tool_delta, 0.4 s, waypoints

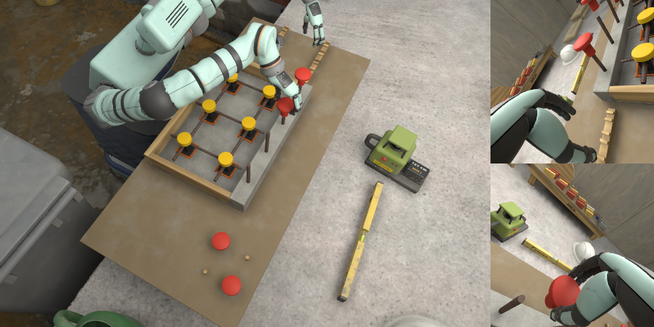R 117 794 616, 0 100 0, 72 0 -69, 43, tips 12 11 105, 18 67 105, 3 67 105. L 225 855 948, 0 100 0, -45 0 89, 54, tips 13 -6 104, 17 -73 105, 4 -73 105. Base. Camera 1217, 0 88 47, 100 0 0

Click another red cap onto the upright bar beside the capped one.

R536478498500500500485t502536489i500475494m501486496 L500500500500500500501t500500500i500500500m500500500 B500500500
